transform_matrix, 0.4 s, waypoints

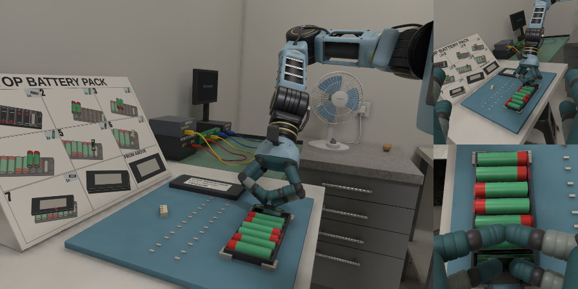R 404 -22 49, 20 56 -80, 94 -34 0, 0, tips 19 -6 108, 19 6 108, -19 11 110, -19 -11 110. L 312 329 289, 35 -94 -7, -91 -32 -26, 112, tips 19 66 131, 19 -66 131, -19 -66 131, -19 66 131. Base. Camera 474 488 276, 5 -97 -22, -100 -6 4
right matrix: 0.271 0.941 0.204 0.404 0.757 -0.340 0.558 -0.022 0.595 0.003 -0.804 0.049; gripper: 0.000; thumb: 0.019 -0.006 0.108; index: 0.019 0.006 0.108; middle: -0.019 0.011 0.110; ring: -0.019 -0.011 0.110
left matrix: -0.224 -0.911 0.345 0.312 -0.154 -0.317 -0.936 0.329 0.962 -0.263 -0.069 0.289; gripper: 0.112; thumb: 0.019 0.066 0.131; index: 0.019 -0.066 0.131; middle: -0.019 -0.066 0.131; ring: -0.019 0.066 0.131
base: 0.000 0.000 0.000

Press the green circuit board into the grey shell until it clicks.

right matrix: 0.264 0.945 0.191 0.401 0.760 -0.326 0.562 -0.022 0.593 -0.003 -0.805 0.048; thumb: 0.019 -0.004 0.107; index: 0.019 0.002 0.106; middle: -0.019 0.004 0.105; ring: -0.019 -0.004 0.105
left matrix: -0.225 -0.911 0.346 0.312 -0.155 -0.317 -0.936 0.329 0.962 -0.264 -0.070 0.289
